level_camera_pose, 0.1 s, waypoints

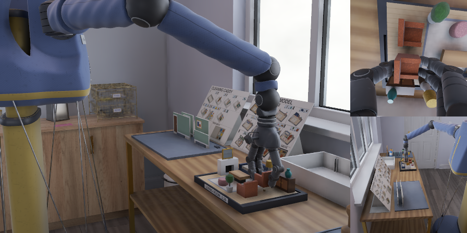R 289 437 1252, -1 100 2, -42 -2 91, 45, tips 0 -37 176, 15 31 178, -15 30 178. Base. Camera 508, 0 18 98, 100 2 0
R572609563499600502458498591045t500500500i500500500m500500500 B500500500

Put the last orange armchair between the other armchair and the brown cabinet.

R572610563500600502458498591030t500510498i500492498m500492498
